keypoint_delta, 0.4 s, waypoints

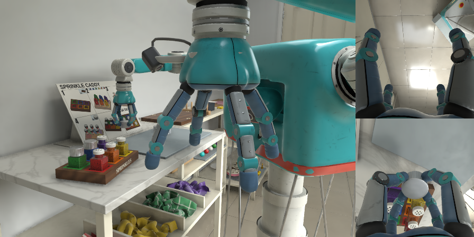R -206 214 1056, 1 100 0, 68 -1 -73, 35, tips 0 -23 122, 23 0 122, 0 25 122, -25 0 123. L 44 96 297, 0 100 0, -27 0 96, 126, tips 0 73 123, 73 0 123, 0 -73 123, -73 0 123. Base. Camera 335, 0 18 98, 100 -1 0

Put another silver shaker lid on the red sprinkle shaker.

R474499391495500469497501529t500517492i474500486m500475487r526500487 L500500500 B500500500
